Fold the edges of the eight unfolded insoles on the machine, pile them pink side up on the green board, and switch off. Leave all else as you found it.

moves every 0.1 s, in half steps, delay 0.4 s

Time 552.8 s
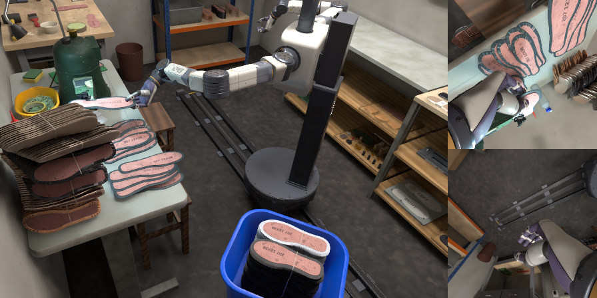C541 R572706804427531561524595480021t515529625i521565625m504565625r488565622l472567609e675660752 L418700549426487435505401514000t515463624i521448625m504448624r488450622l472450609e507663531

L519498471500518500500
L517502464500520500500
L514498458500524500500
L511502449500528500500
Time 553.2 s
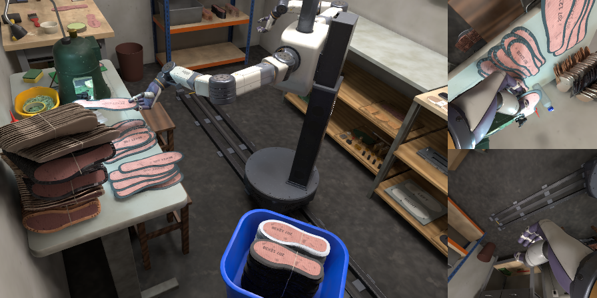C541 R572705804427531561523595480021t515529625i521565625m504565625r488565622l472567609e675660752 L422700545419487443507401513000t514463624i521448625m504448624r488450622l472450609e516665521

L506500447500530500500t502486495r500501500
L503502444500530500500
L498500444500532500500
L497502442500532500500
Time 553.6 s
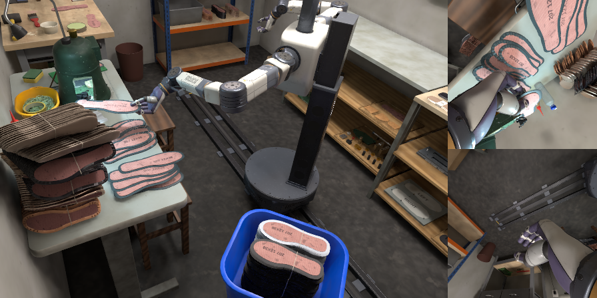C541 R572705804427531561523595480021t515529625i521565625m504565625r488565622l472567609e675660752 L424700540413487453508401512000t514463624i521448625m504448624r488450622l472450609e525666514

L493500447500530500500
L492502455500524500500e538516488
L490500467499518502500r500503499e524510491
L494500481499510502500
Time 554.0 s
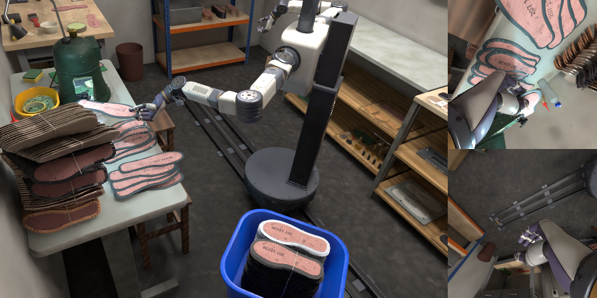C541 R572705804427531561523595480021t515529625i521565625m504565625r488565622l472567609e675660752 L424700530405487473510401510000t515463624i521448625m504448624r488450622l472450609e539670506

hold
hold
hold
hold
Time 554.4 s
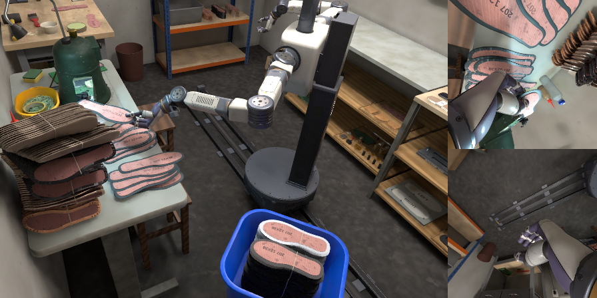C541 R572705803427531561523595480021t515529625i521565625m504565625r488565622l472567609e675660752 L423700521401487489512401508000t515463624i521448625m504449624r488450622l472450609e548672503

hold
hold
L499498502
hold
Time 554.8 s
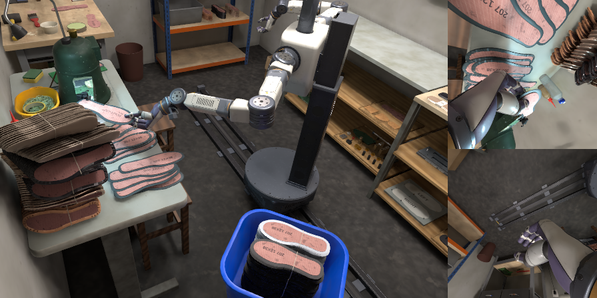C541 R572705803427531561523595480021t515529625i521565625m504565625r488565622l472567609e675660752 L422700520401486491513401508000t515463624i521448625m504449624r487451622l472450609e548672502

hold
hold
hold
L495502490501508498500
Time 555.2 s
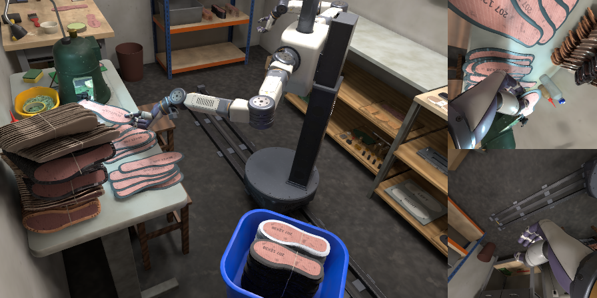C541 R572705803427531561523595480021t515529625i521565625m504565625r488565622l472567609e675660752 L422700521401486491513401508000t515463624i521448625m504449624r487451622l472450609e548672503

L493502478500514500500
L492500474500514500500
L493500478500512500500
L491498482500512500500
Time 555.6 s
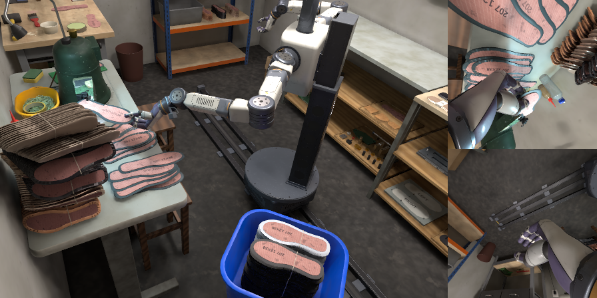C541 R572705803427531561523595480021t515529625i521565625m504565625r488565622l472567609e675660752 L422700521401486491513401508000t515463624i521448625m504449624r487451622l472450609e548672503

L491500482500510500500
L491500482500510500500
L493500485500510500500
L493500485500510500500
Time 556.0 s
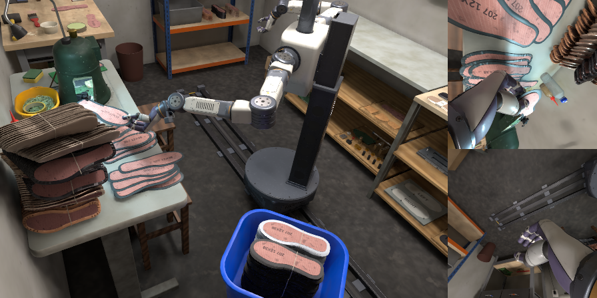C541 R572705803427531561523595480021t515529625i521565625m504565625r488565622l472567609e675660752 L421700517401487500513401507000t515463624i521448625m504449624r487451622l472450609e549671502

L492500487500508500500
L492500487500508500500
L493502489500508500500
L493500489500508500500
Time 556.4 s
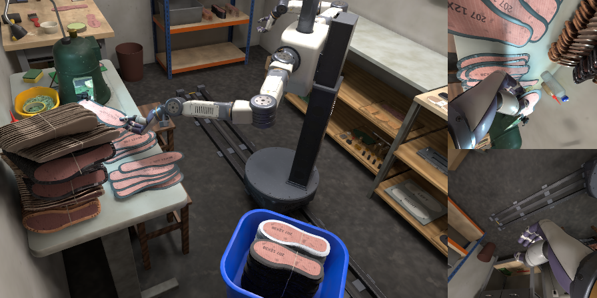C541 R572705803427531561523595480021t515529625i521565625m504565625r488565622l472567609e675660752 L419700514401487508513401506000t515463624i521448625m504449624r487451622l472450609e549670502

L493500489500508500500
L494500487500506500500
L493500489500508500500
L491500488500508500500
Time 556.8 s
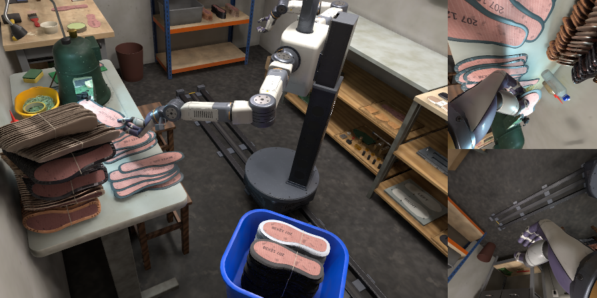C541 R572705803427531561523595480021t515529625i521565625m504565625r488565622l472567609e675660752 L418700512402487513514401505000t515463624i521448625m504449624r487451622l472450609e549670502

L489500488500510500500
L490500486500510500500
L490500486500510500500
L490500486500510500500m500501500r501503499
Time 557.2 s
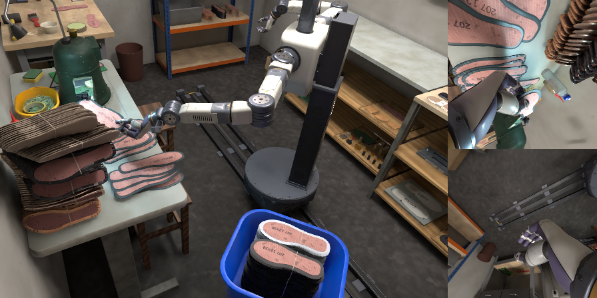C541 R572705803427531561523595480021t515529625i521565625m504565625r488565622l472567609e675660752 L416700509403487519514401504000t515463624i521448625m504449624r487451622l472450609e547670503

L489500488500510500500
L489502488500510500500
L489500488500512500500
L488502485500512500500
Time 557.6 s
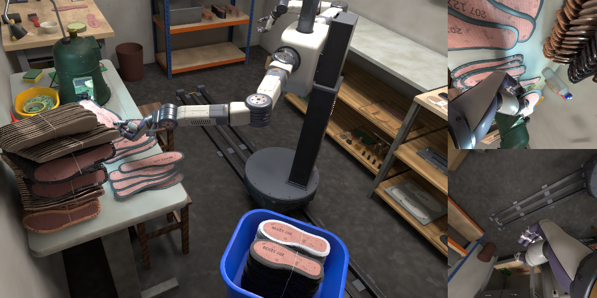C541 R572705803427531561523595480021t515529625i521565625m504565625r488565622l472567609e675660752 L414700507404487525514401503000t515463624i521448625m504449624r487451622l472450609e544671504

L489498488500512500500
L491500488500512500500
L496498492500510500500
L499500496500508500500
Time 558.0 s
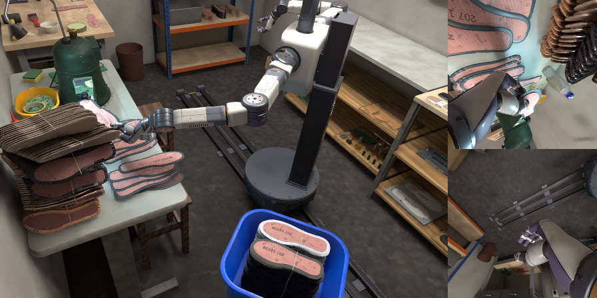C541 R572705803427531561523595480021t515529625i521565625m504565625r488565622l472567609e675660752 L412700505406487533514401502000t515463624i521448625m504449625r488451622l472450609e541671505

L502500501500506500500
L504500501500506500500
L503500503
L498502499502506501500
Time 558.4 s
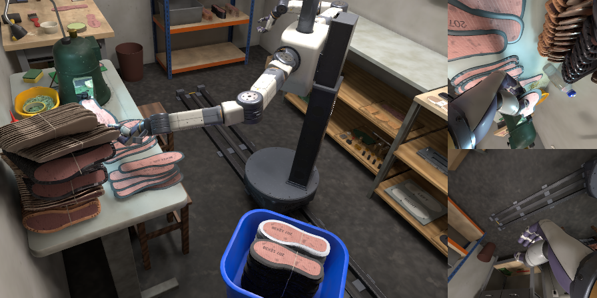C541 R572705803427531561523595480021t515529625i521565625m504565625r488565622l472567609e675660752 L411700503409487540514401501000t515463624i521448625m504449625r488451622l472450609e537670507

L491500497502510501500
L486500493500512500500
L486500493500512500500
L484500490500510500500
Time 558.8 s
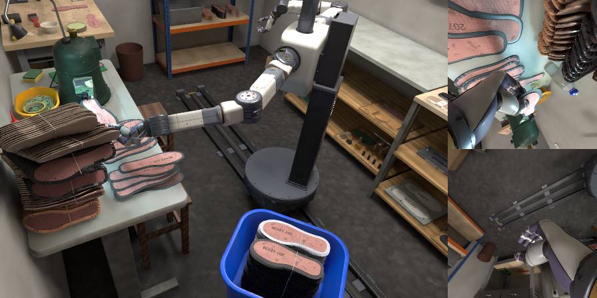C541 R572705803427531561523595480021t515529625i521565625m504565625r488565622l472567609e675660752 L411700503410487543514401501000t515463624i521448625m504449625r488451622l472450609e537670507

L484500490500510500500
L484500490500510500500
L486500493500510500500
L489498496
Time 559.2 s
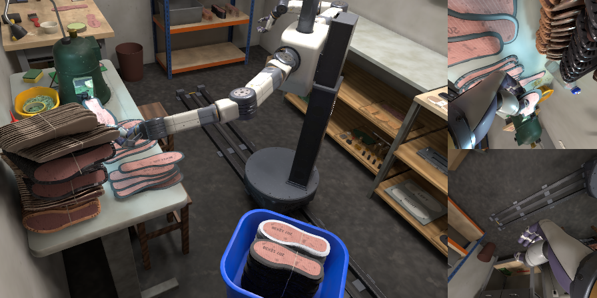C541 R572705803427531561523595480021t515529625i521565625m504565625r488565622l472567609e675660752 L409700502414487550515401499000t515463624i521448625m504449625r488451622l472450609e529668511

L496498501499502502500
hold
hold
hold
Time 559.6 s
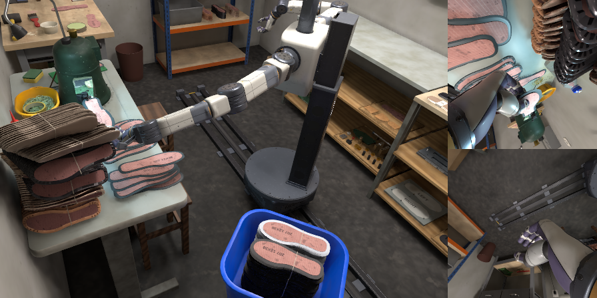C541 R572705803427531561523595480021t515529625i521565625m504565625r488565622l472567609e675660752 L407700501417487555514401498000t515463624i521448625m504449625r488451622l472450609e520668517

hold
R471500505502492501500t500490500i500510500m500511500r500510500l500510500 L515500488
R442498509503482503500t500487500i500513500m500513500r500513500l500513500 L531500479
R424498512505478504500 L545496473
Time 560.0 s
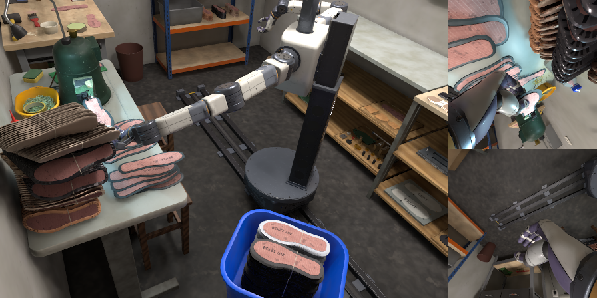C541 R572705803427531561523595480021t515529625i521565625m504565625r488565622l472567609e675660752 L406699501418486556515401498000t515463624i521448625m504449625r488451622l472450609e519668519

R425496510505476504500 L555492477501500498500
R427496504505476504500i500501500 L565484484
R425496502505476504500 L571480497
R425498497505476504500 L564478524500506500500
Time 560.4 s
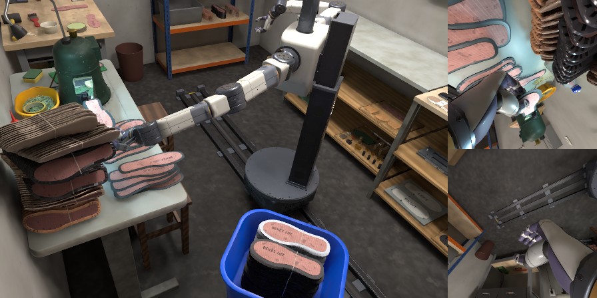C541 R564705804422529556524596483041t515519625i521575625m504575625r488575622l472578610e669662756 L410700498418487556515401499000t515463624i521448625m504448625r488451622l472450609e525668514

R426496493505476504500 L550480558500510500500
R427498490505474504500 L534484592500516500500e557518484
R429498486504474506500 L523488616500518500500e542512489
R434496477504474506500 L517490627500520500500e521508495
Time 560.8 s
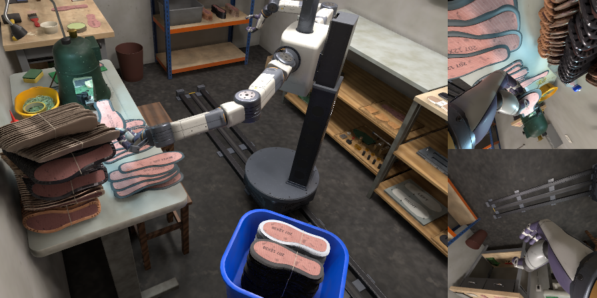C541 R549704805413525543523597491047t515516625i521578625m504578625r488578622l472580609e659666762 L422697496418487555514401498000t515463624i521448625m504449625r488451622l472450609e543672504

R437496469504474506500 L519492629500520500500
R440496466504474506500 L521492628502520501500
R443498463504474506500 L522496631502520501500
R446496460504474508500 L523496629500520500500
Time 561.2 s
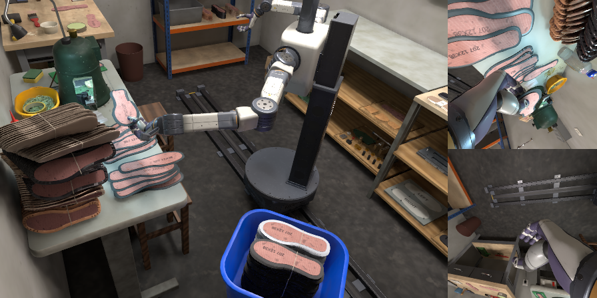C541 R534704802406521528521598498047t515516625i521578625m504578625r488578622l472580609e650669766 L429693515424487564514401497000t515463624i521448625m504449625r488451622l472450609e552674502

R451496453504474508500 L523496629500522500500
R455496448502474505500 L525496629500522500500e483500505
R456496442502474505500 L525498629500522500500
R460496439502474507500 L525498627500520500500
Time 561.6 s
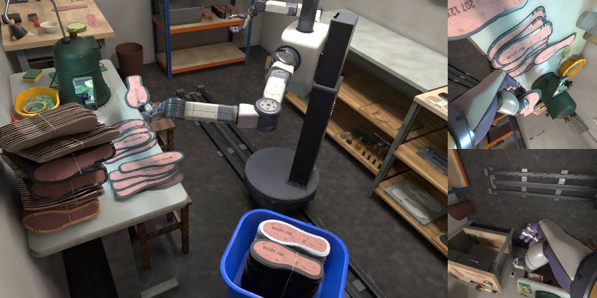C541 R522703794402517511517598504047t515516625i521578625m504578625r488578622l472580609e643672768 L434692541433487573514401495000t515463624i521448625m504449625r488451622l472450609e553673501

R463496436502474507500 L527500628500520500500
R468496434502474507500e480500504 L529500629500520500500
R473494431502476507500 L530502627500520500500
R476494428502476507500 L529504629500522500500
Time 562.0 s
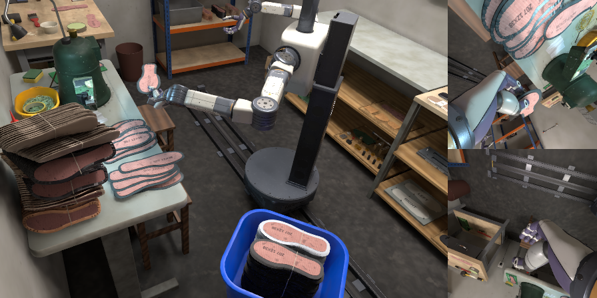C541 R514702785401513496513599508047t515516625i521578625m504578625r488578622l472580609e638673768 L438692564442487581513401493000t515463624i521448625m504449625r488451622l472450609e550673502

R478496429501476504500 L530504627500522500500
R483498428501476504500 L530506627500522500500
R487498428500478506500 L532508626500520500500
R492496425500480506500 L532508626500520500500
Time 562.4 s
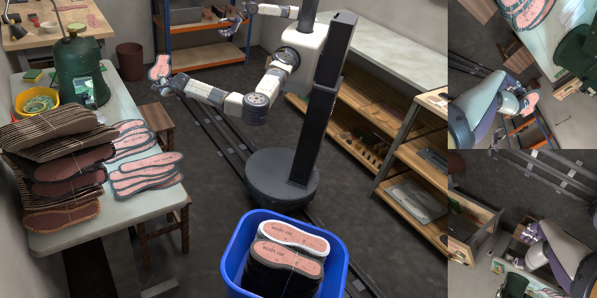C541 R507700769403508477505599511047t515516625i521578625m504578625r488578622l472580609e633675769 L445692594455487589512401491000t515463624i521448625m504449625r488451622l472450609e538669506

R492496425498480506500 L533508624500522500500t501487496m500501499r500503498e428482555
R494496426501480504500 L533508624500522500500e425480563
R497496425501480504500 L534510626500522500500e424480571
R500498426501480504500 L537514625500520500500e426488578
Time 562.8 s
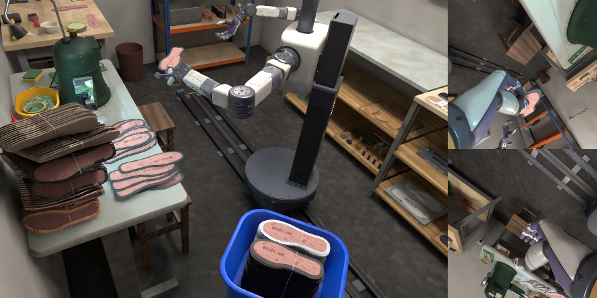C541 R504700754408504462500599512047t515516625i521578625m504578625r488578622l472580609e630676769 L452693619469487594511401490000t515463624i521448625m504449625r488451622l472450609e525667514

R503496425498480506500 L537514625500522500500e431486582
R505496425498482506500 L538516623500522500500
R503498429499484504500 L534516616500520500500
R501496454499488502500 L522510577500514500500
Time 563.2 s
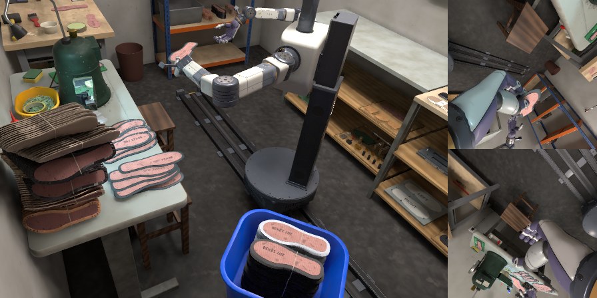C541 R503699738414502450495599512047t515516625i521578625m504578625r488578622l472580609e627677769 L459695645484487598509401489000t515463624i521448625m504449624r487452621l472450609e510663528

L510504531
hold
R501498498
hold
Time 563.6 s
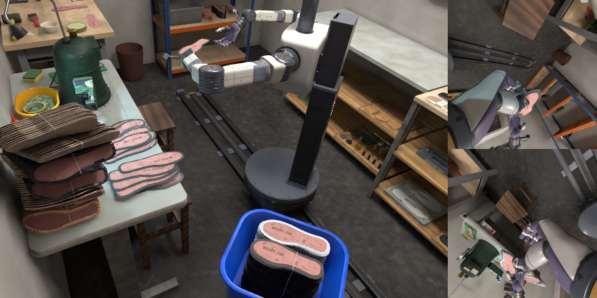C541 R504698723420498440490599510047t515516625i521578625m504578625r488578622l472580609e624679769 L467698669498487599507401487000t515463624i521448625m504449624r487452621l472450609e499663544

hold
hold
hold
hold
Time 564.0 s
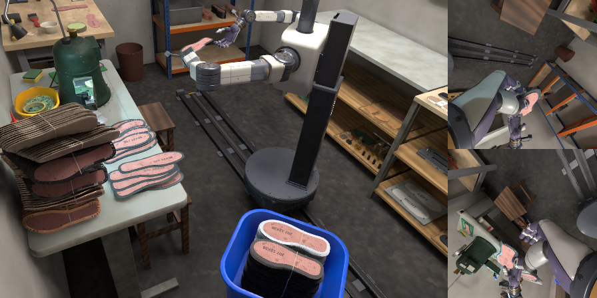C541 R504698722421498439490599510047t515516625i521578625m504578625r488578622l472580609e624679769 L468698670499487599507401487000t515463624i521448625m504449624r487452621l472450609e499663544

hold
L498500499t500486495r500501499
hold
hold
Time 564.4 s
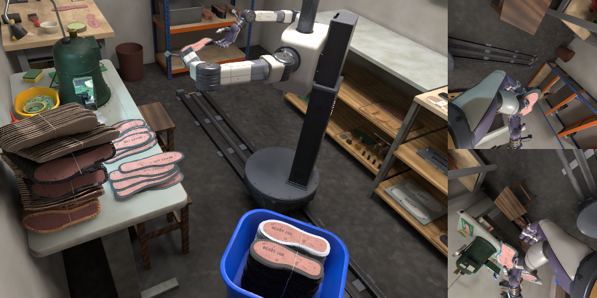C541 R504698722421498439490599510047t515516625i521578625m504578625r488578622l472580609e624679769 L468698670499487599507401487000t515463624i521448625m504449624r487452621l472450609e499663544

hold
hold
hold
hold
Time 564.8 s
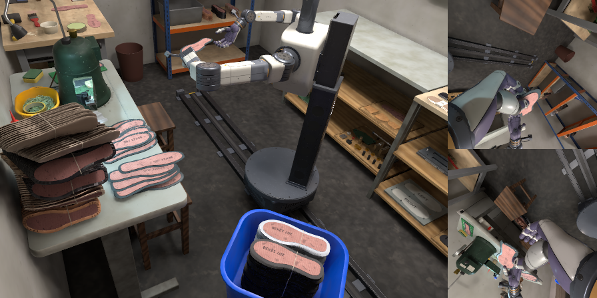C541 R504698722421498439490599510047t515516625i521578625m504578625r488578622l472580609e624679769 L467698670499487599507401487000t515463624i521448625m504449624r487451621l472450609e499663544

hold
hold
hold
hold
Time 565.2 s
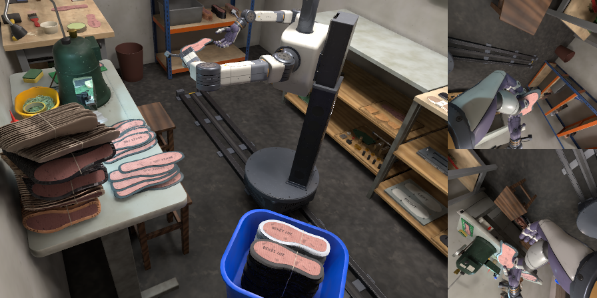C541 R504698722421498439490599510047t515516625i521578625m504578625r488578622l472580609e624679769 L467698670499487599507401487000t515463624i521448625m504448624r487451621l472450609e499663544

R496500499t500502500i500499500m500499500r500499500
R477502488497498497500t500506500i500495500m500495500r500495500l500496500
R455506476491498495500
R445506468492498493500t500505500i500495500m500495500r500495500l500496500 L500500500
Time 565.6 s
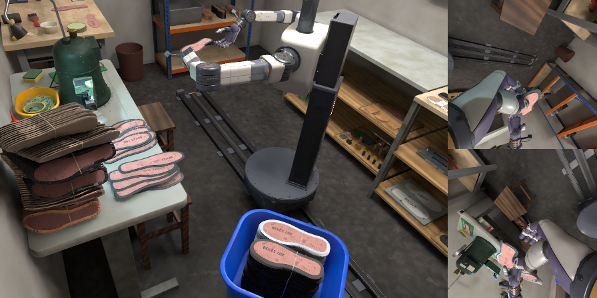C541 R504698722421498439490599510047t515516625i521578625m504578625r488578622l472580609e624679769 L467698670499487599507401487000t515463624i521448625m504448624r487451621l472450609e499663544

R451506470494498494500t500505500i500495500m500495500r500495500l500496500
R461500472t500504500i500495500m500495500r500495500l500495500
R470500477t500505500i500495500m500495500r500495500l500495500
R482500485t500505500i500495500m500495500r500495500l500495500
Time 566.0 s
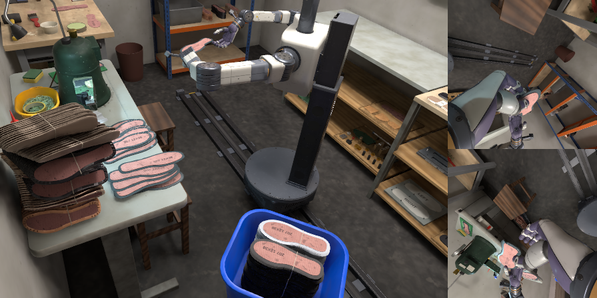C541 R500698720422498438492599507039t515520625i521574625m504574625r488574622l472577609e619680769 L468698670499487599507401487000t515463624i521448625m504448624r487451621l472450609e499663544

Rt500505500i500495500m500495500r500495500l500495500
Rt500505500i500495500m500495500r500495500l500495500
Rt500505500i500495500m500495500r500495500l500494500
Rt500505500i500495500m500495500r500495500l500494500
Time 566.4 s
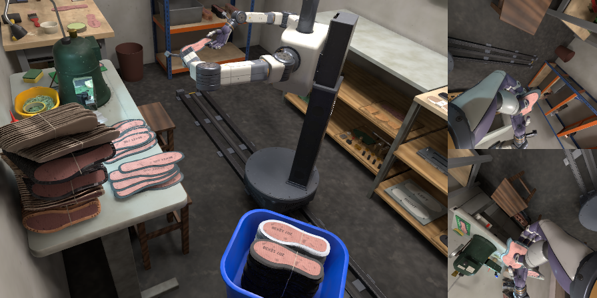C541 R491699714422499437495600504026t515526625i521567625m504567625r488567622l472571609e607682767 L468698670499487599507401487000t515463624i521448625m504448624r487451621l472450609e499663544

Rt500505500i500495500m500495500r500495500l500494500
Rt500506500i500495500m500495500r500494500l500494500
Rt500506500i500495500m500495500r500494500l501494500 Lr501501500
Rt500506500i500495500m500494500r500494500l501494500
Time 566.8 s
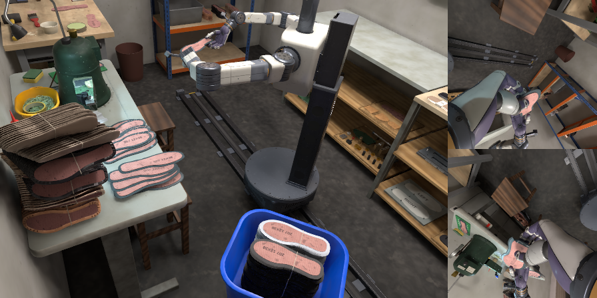C541 R490699714422499437494600505015t515532625i521562625m504561625r488562622l472565609e607682767 L468698670499487599507401487000t515463624i521448625m504448624r487451621l472450609e499663544

Rt500502499i500498499m500499499r500495500l500494500
Rt500507497i500496498m500499499
Rt501513494i500494497m500498498
Rt501516494i499492497m500497498r500497499
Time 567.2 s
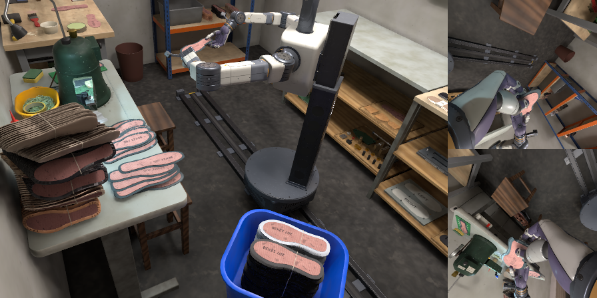C541 R490699714422499437494600505003t515538625i521556626m504555626r488554622l472557610e607682767 L468698670499487599507401487000t515463624i521448625m504448624r487451621l472450609e499663544

hold
Rr500497498
hold
Lt500492498i500505499
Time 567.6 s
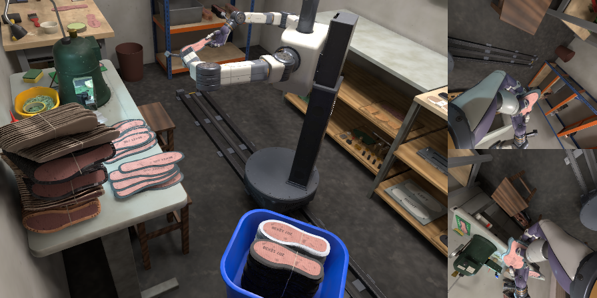C541 R490699714422499437494600505000t515539624i521555625m504553625r488551622l472551610e607682767 L468698670499487599507401487000t515463624i521448625m504448624r488451622l472450609e499663544

Lt500499500i500501500m500501500r500501500
Lt500502500i500498500m500498500r500498500l500498500
Lt500504499i500496499m500495500r500496500l500496500
Lt500508499i500489500m500489500r500483501l499487500
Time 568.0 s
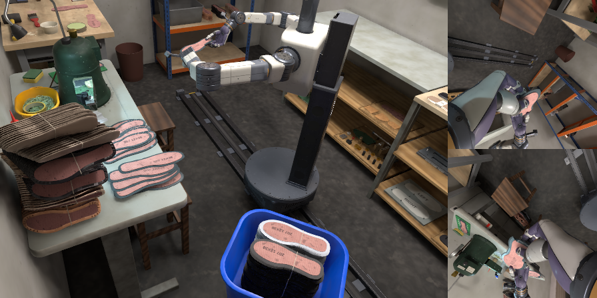C541 R490699714422499437494600505000t515540624i520555625m504553624r487550622l472551610e607682767 L468698670499487599507401487000t515463624i521448625m504448624r488451622l472450609e499663544

Lt500520500i500478500m500481501r500475501l499475500
Lt500517500i500483500r500480500l500476500
Li500487500m500486501r500491499l501485500
Lt500503500m500492500r500494499l501493500
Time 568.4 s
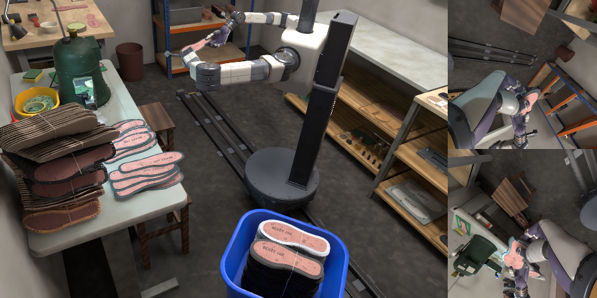C541 R490699714422499437494600505000t515540624i520555625m504553624r487550622l472551610e607682767 L467698670499487599507401487007t515466624i521445625m504445624r488448622l472447609e499663544

hold
hold
hold
hold
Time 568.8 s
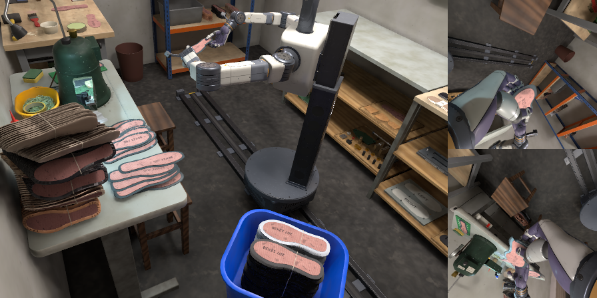C541 R490699714422499437495600505000t515540624i520555625m504553624r487550621l472551610e607682767 L468698670499487599507401487044t515484624i521424625m504425625r488426622l472421609e499663544

hold
L500502487
L501504460
L501508437
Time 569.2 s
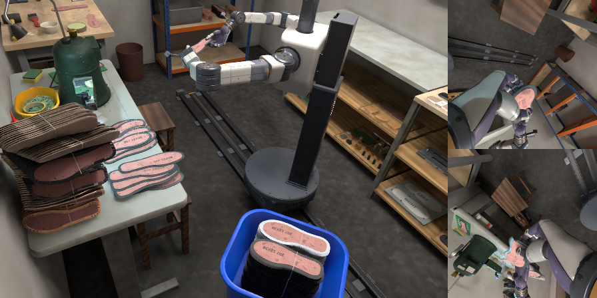C541 R490699714422499437495600505000t515540624i520555625m504553624r487550621l472551610e607682767 L468698670499487599507401487047t515484624i521423626m504422625r488422622l472419609e499663544

R501498498 L502508429
R501498492500494500500 L502510429
R503500478501480503500 L503510431500502500500
R506500466501470503500 L505508438499508502500
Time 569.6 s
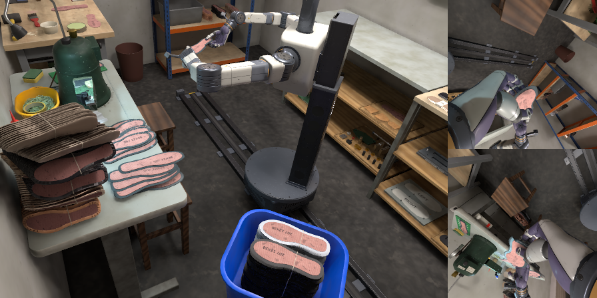C541 R490699714422499437495600505000t515540624i520555625m504553624r487550621l472551610e607682767 L468699665499487599507401487047t515484624i521423626m504422625r488422622l472419609e502665538

R509500461501464503500 L511506449499520504500
R511496463501464503500 L521504463498534506500
R512498466501464503500t500514495i500491497m501498500e477506492 L533502480497546508500
R514498467501464503500e475506491 L542498494499552510500
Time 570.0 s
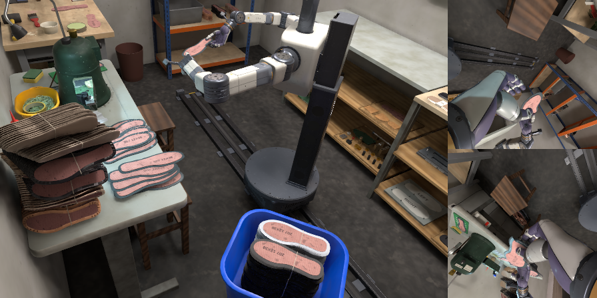C541 R491699712426498433494600505000t515540624i520555625m504553624r487550621l472551610e606683767 L468701653499487599507401487047t515484624i521423626m504422625r488422622l472419609e508667530

R517498470501464503500e477506492 L547498504499552510500
R518498472501464503500e475508491 L554500510499552510500
R519498475501464503500 L559498519500554511500
R521500478499464502500 L563498526502554511500
